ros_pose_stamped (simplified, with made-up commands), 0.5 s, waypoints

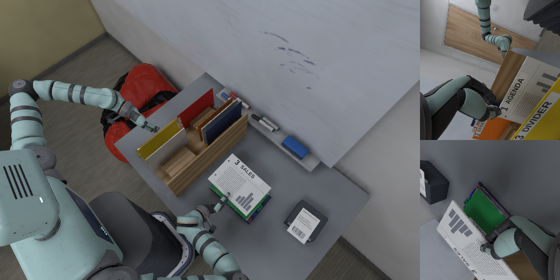R 480 -191 871, 99 2 14, 14 -3 -99, 0, tips 13 32 104, 17 43 106, 4 42 105. L 440 194 989, 41 -32 -86, -1 94 -35, 15, tips 12 -26 105, 18 -53 105, 3 -53 105. Base. Camera 308 -381 1872, 26 37 -89, 73 -68 -8
right_pose: {position: {x: 0.4797, y: -0.1911, z: 0.8714}, orientation: {x: -0.473, y: 0.453, z: -0.538, w: 0.531}}
right_gripper: {position: 0.0000}
right_thumb: {thumb_x: 0.0133, thumb_y: 0.0318, thumb_z: 0.1039}
right_index: {index_x: 0.0174, index_y: 0.0426, index_z: 0.1055}
right_middle: {middle_x: 0.0036, middle_y: 0.0417, middle_z: 0.1051}
left_pose: {position: {x: 0.4405, y: 0.1935, z: 0.9887}, orientation: {x: -0.045, y: 0.962, z: -0.174, w: 0.205}}
left_gripper: {position: 0.0149}
left_thumb: {thumb_x: 0.0125, thumb_y: -0.0256, thumb_z: 0.1048}
left_index: {index_x: 0.0176, index_y: -0.0528, index_z: 0.1054}
left_middle: {middle_x: 0.0031, middle_y: -0.0533, middle_z: 0.1051}
base: {forward: 0.0000, left: 0.0000, turn_left: 0.000}

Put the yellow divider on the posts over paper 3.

right_pose: {position: {x: 0.4785, y: -0.1921, z: 0.8467}, orientation: {x: -0.480, y: 0.458, z: -0.529, w: 0.529}}
right_thumb: {thumb_x: 0.0155, thumb_y: 0.0610, thumb_z: 0.0888}
right_index: {index_x: 0.0157, index_y: 0.0222, index_z: 0.0948}
right_middle: {middle_x: 0.0045, middle_y: 0.0310, middle_z: 0.0988}
left_pose: {position: {x: 0.4376, y: 0.2029, z: 0.9579}, orientation: {x: -0.033, y: 0.964, z: -0.170, w: 0.202}}
left_gripper: {position: 0.0150}
left_thumb: {thumb_x: 0.0128, thumb_y: -0.0252, thumb_z: 0.1049}
left_index: {index_x: 0.0175, index_y: -0.0529, index_z: 0.1053}
left_middle: {middle_x: 0.0031, middle_y: -0.0534, middle_z: 0.1051}
base: {forward: -0.0001, left: 0.0000, turn_left: 0.000}
